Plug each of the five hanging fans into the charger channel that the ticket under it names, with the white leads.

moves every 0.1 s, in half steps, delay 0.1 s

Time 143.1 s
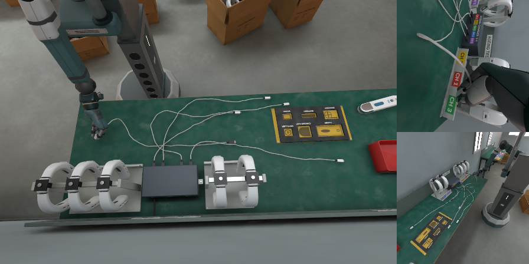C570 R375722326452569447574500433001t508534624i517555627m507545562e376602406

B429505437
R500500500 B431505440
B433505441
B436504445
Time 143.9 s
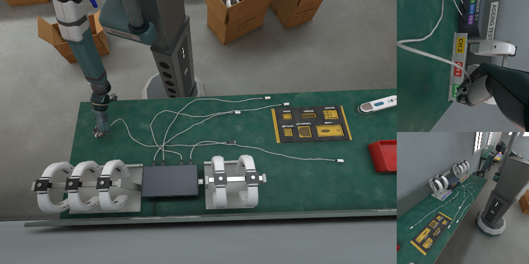C570 R374722328436569467546500411001t508534624i517555627m507545562e403602402

R500500500 B452502461
B456502466
B461501469
B466501473
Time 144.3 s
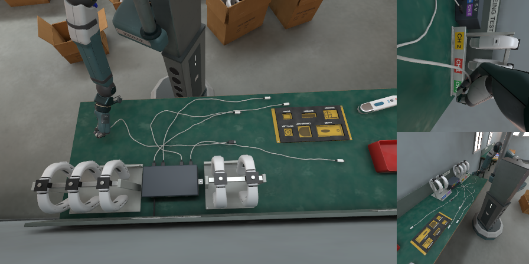C570 R375722328432569476534501406001t508534624i517555627m507545562e412602399

B470501477
B474501480
B479500486
R502498499 B484500490
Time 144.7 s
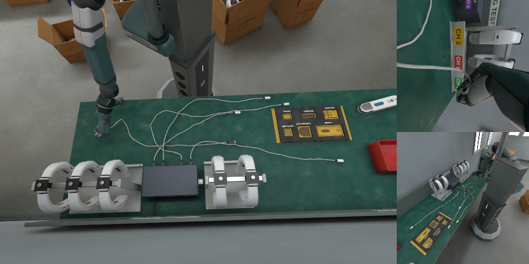C570 R375722328431569481527500404001t508534624i517555627m507545562e418602396

B489500492
R500500500 B494500494
hold
hold
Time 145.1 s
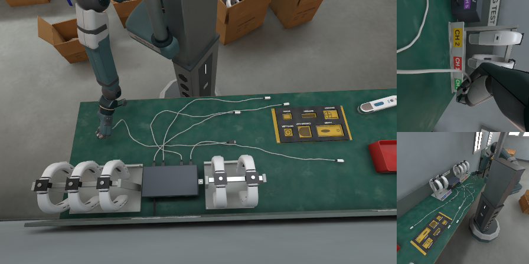C570 R377722327430569482526500403001t508534624i517555627m507545562e420602395

hold
hold
hold
hold
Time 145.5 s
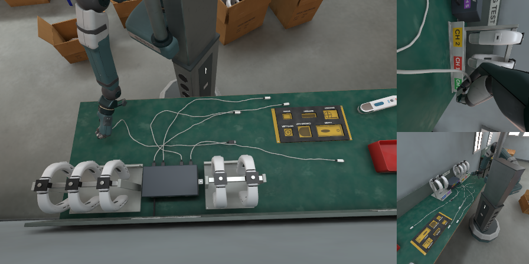C570 R376722328430569482525500403001t508534624i517555627m507545562e420602395

hold
hold
R474512510499502504500
R449526518497506509500
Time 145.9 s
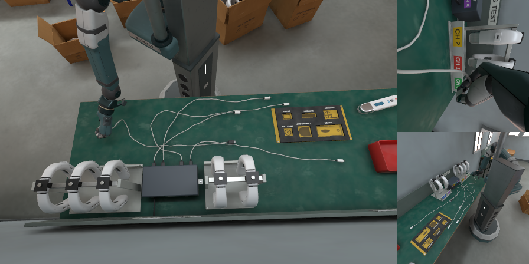C570 R374723328429569482525501403001t508534624i517555627m507545562e418603395

R436532522495506512500
R436532522496506514500
R438532522498506513500
R439534521497506511500i501489496m500500501
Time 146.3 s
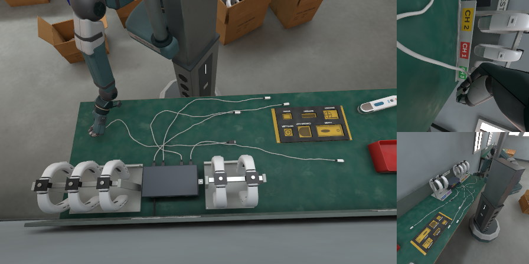C570 R361730333423562484520500402001t508534624i517555627m507545562e411612396

R453536517499504509500
R470538511498502507500
R485534507499502504500
R495532504
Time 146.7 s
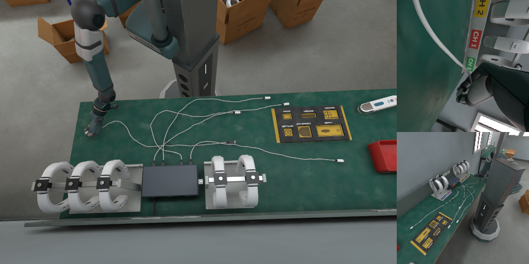C570 R353737335420558485518500402001t508534625i516555626m507545563e407620396

R500530500
R503528501
R500522500
R500516500
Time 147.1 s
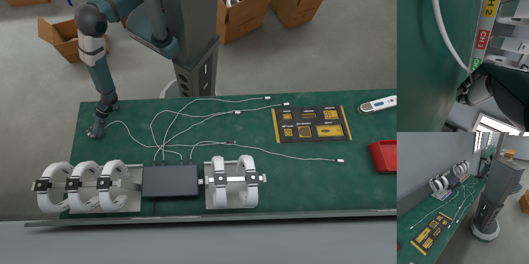C570 R353743336419557485518500402001t508534625i516555626m507545563e406626396

R500508500
hold
hold
hold
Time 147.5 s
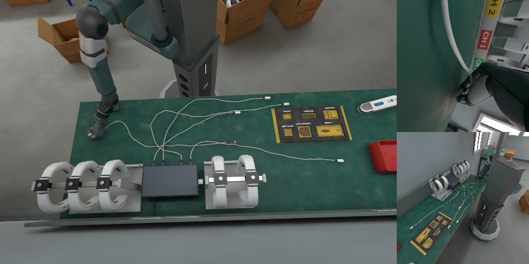C570 R353745336419557485518500402001t508534625i516555626m507545563e406628395

Rt502506498i501494498
Rt499500500i500499500
Rt500498500i500502500
Rt501496500i500504500
Rt504491500i499512499m500499503
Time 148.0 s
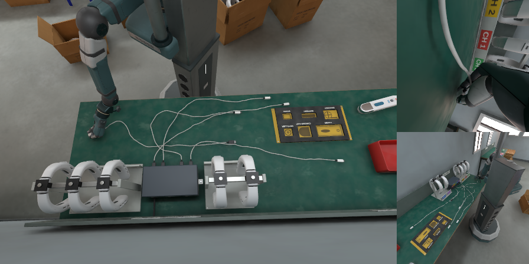C570 R353745336419557485518500402003t506532625i516556627m507545563e406628395

Rt506489499i498516498m500500504
Rt506493500i498511499m500499504
Rt504498500i499503500m500497505
Rm500498505
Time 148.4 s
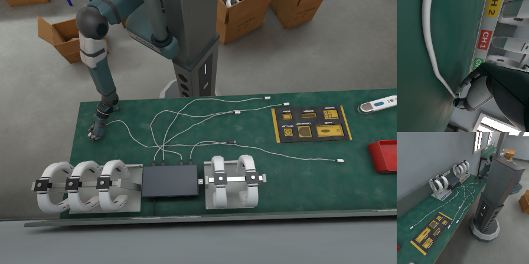C570 R353745336419557485518500402020t513522624i515570625m507544567e406628395

Rt502502500m500499504
R506492500
R516478503500498500500m500500502
R525468505m500501502
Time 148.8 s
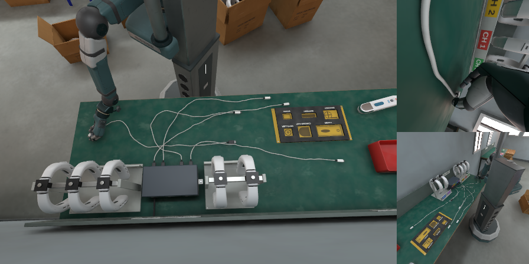C570 R354744336420558485518500402017t515523624i515569626m507542572e407626395

R527464506500496500500
R518472505t500502500
R507486502m499501501
Rt500502500
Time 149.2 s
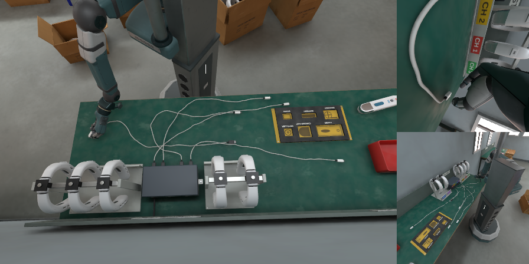C570 R358737336420557484520500402017t515524624i515569626m507543573e409620395

R500500500
hold
R511484507501502496500i500499500
R529456520502504487500
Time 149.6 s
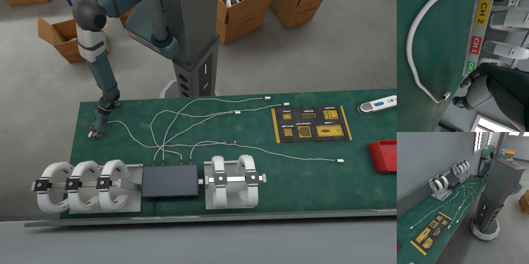C570 R359737337420558484520500402015t515526624i515569626m506543574e409620395

R543434531503504482500
R548426533504506480500
R537444526503504482500
R517474514
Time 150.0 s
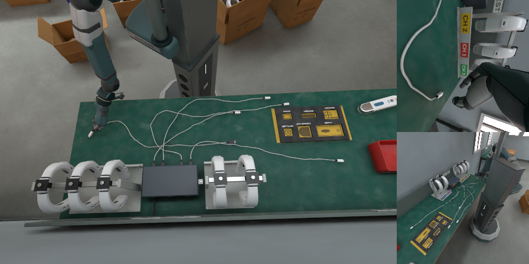C570 R368723343428568488516499401015t515526624i515568626m506543574e414600399

hold
R498500501502500499500
hold
hold
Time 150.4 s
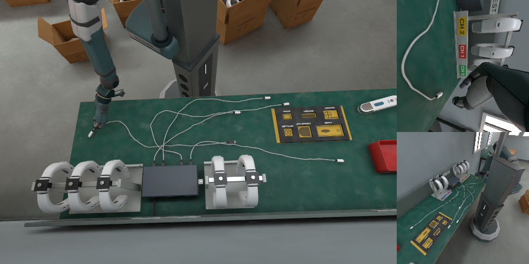C570 R369723343429569488516500401015t515526624i515568626m506543574e414599400

B502500502
B506500506
B514500513
B522500520
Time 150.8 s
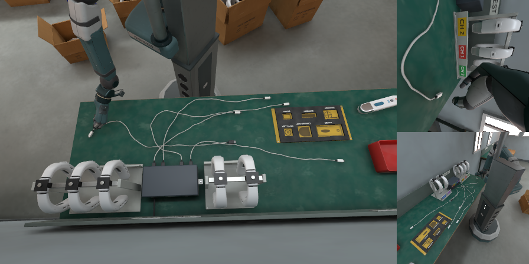C570 R369722343429569487518500402015t515526624i515568626m506543574e413599400

R501500502 B529501527
B535501533
R502500499 B542501538
B548502543
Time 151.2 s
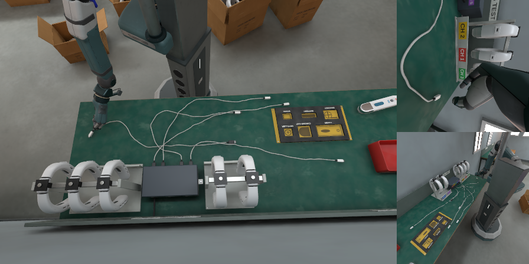C570 R368722342431569481527500404015t515526624i515568626m506543574e406599403

B554502550
B559503555
R502500499 B563503559
B566504562
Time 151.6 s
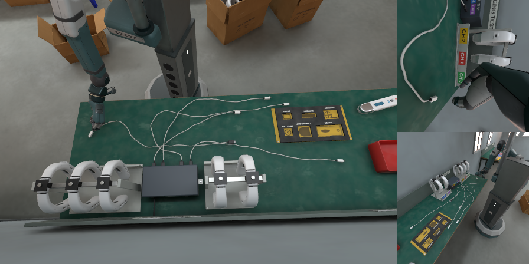C570 R366722339435569470542500409015t515526624i515568626m506543574e394599406

B569504564
B571504566
B573505568
B574505569
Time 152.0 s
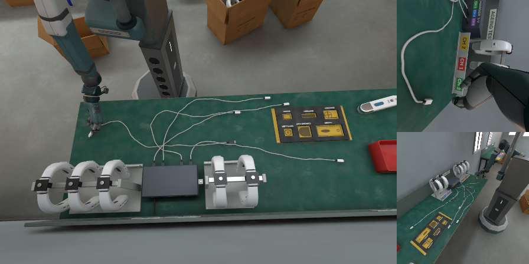C570 R365722337441569459557500418015t515526624i515568626m506543574e383599407

B574505568
B573505566
B572505566
B569504563
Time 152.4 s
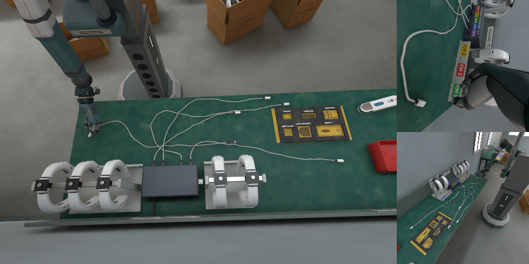C570 R364722333452569446575500433015t515526624i515568626m506543574e364599405

B566504560
R502500499 B562504558
B557504553
B553503548
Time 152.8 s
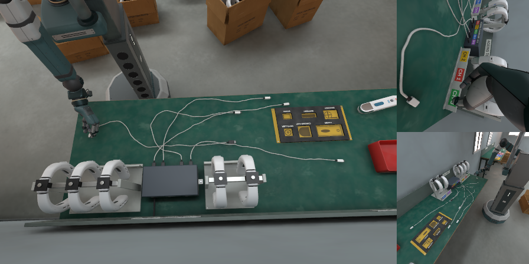C570 R364723329462569439585500447015t515526624i515568626m506543574e351599400

B548503542
B541502537
R500500500 B534502530
B527501523
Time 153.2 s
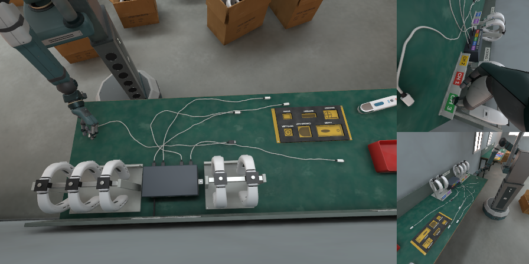C570 R364723327469569435591500458015t515526624i515568626m506543574e343599396

B520501516
R498498501 B513501510
hold
hold
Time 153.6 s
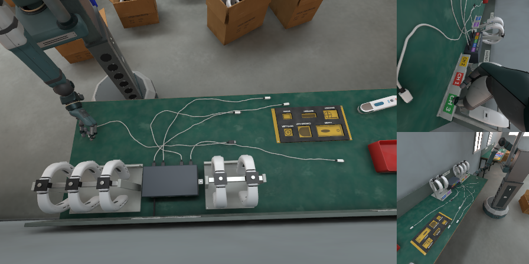C570 R362722326471569434592500461015t515526624i515568626m506543574e339599394

hold
R500500500
hold
hold
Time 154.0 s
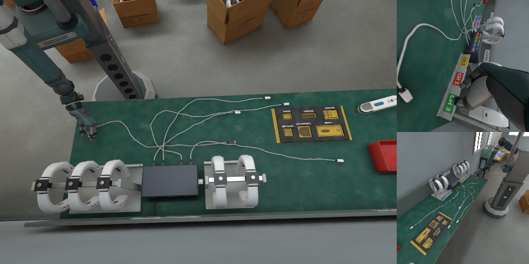C570 R363722326471569434592500461015t515526624i515568626m506543574e339599394

hold
hold
hold
R489506537 B500500500
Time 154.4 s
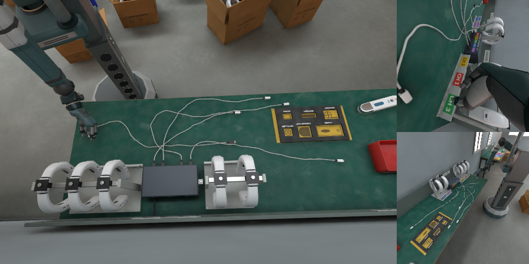C570 R363722326472569434592500461015t515526624i515568626m506543574e340599394

R477514574
R471520589500498500500
R472524580
R478536551500500500500
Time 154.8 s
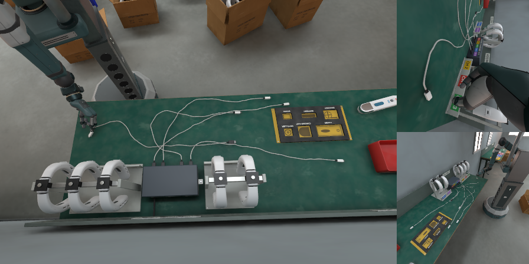C570 R358726340472569434592500462015t515526624i515568626m506543574e340599395

R486548523
R492550502
R494546495500502500500
R497528497
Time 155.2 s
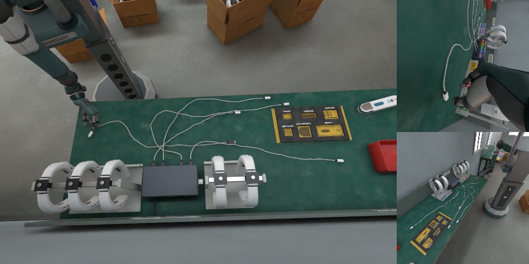C570 R356736345472569434592500461015t515526624i515568626m506543574e341609391

hold
hold
hold
R498508492
R493516483500502500500
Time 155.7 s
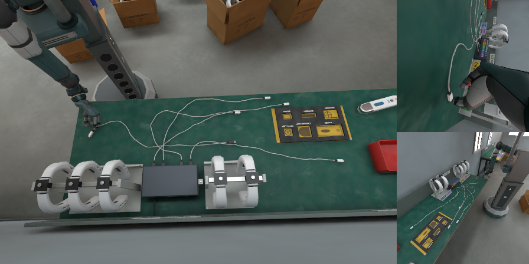C570 R355738344472569434592500461015t515526624i515568626m506543574e341610390

R492520480500504500500
R492518481
R494518487500502500500
R495514491500502500500
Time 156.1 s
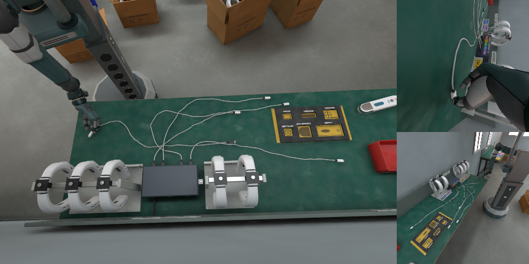C570 R354741341470569434591500459015t515526624i515568626m506543574e340614389

R496514495
R499510498
R500506500
hold
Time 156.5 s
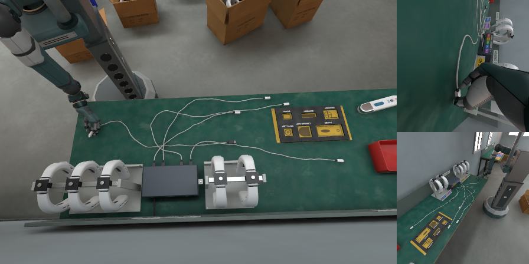C570 R353744339470569435591500458015t515526624i515568626m506543574e340617388

hold
Rt500505500i500494500
hold
Rt500505500i500494500
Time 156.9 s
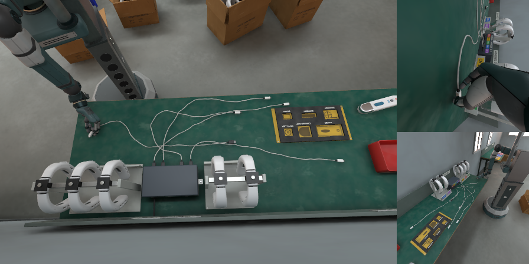C570 R353745339470569435591500458010t515529624i515564626m506543574e340617388

Rt500504500i501493500
Rt500504500i501494500
Rt500504500i501493500
Rt500505500i501493500
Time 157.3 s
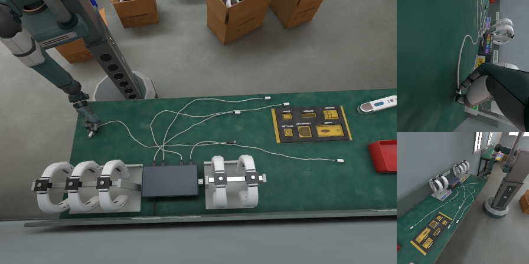C570 R353744339470569435591500458003t515533625i516559626m506543574e340617388

Rt500504499i501493498
Rt501511496i502487494m501500497
Rt501514494i502485493
Rt501510497i501492497m500500497
